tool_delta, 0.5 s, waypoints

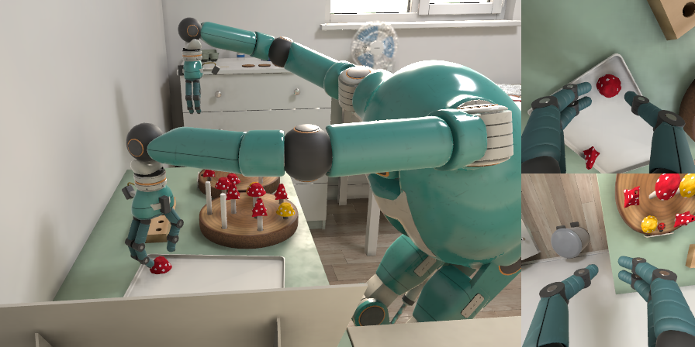R -210 325 1395, 1 100 0, -3 0 -100, 28, tips 0 -23 146, 12 22 146, -12 22 146. L -215 482 787, 0 100 0, 62 0 79, 47, tips 0 32 146, 12 -32 147, -12 -32 146. Base. Camera 528, -1 37 93, 100 1 0

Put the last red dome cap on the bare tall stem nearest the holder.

R500500500500500500501t500499500i500500500m500500501 L501501525500500500482t500490500i500511500m500507500 B500500500
